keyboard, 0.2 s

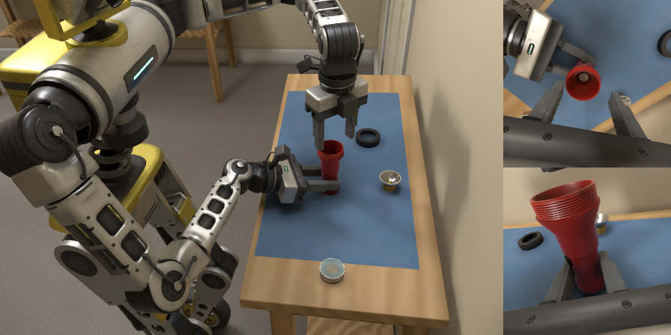R 113 695 749, 95 26 17, 18 0 -98, 34. L 120 583 750, 0 100 0, 89 0 45, 63. Base. Camera 725, -5 65 75, 100 8 0

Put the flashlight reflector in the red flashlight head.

R> x34 L> d26 r8 s2 q18 z3
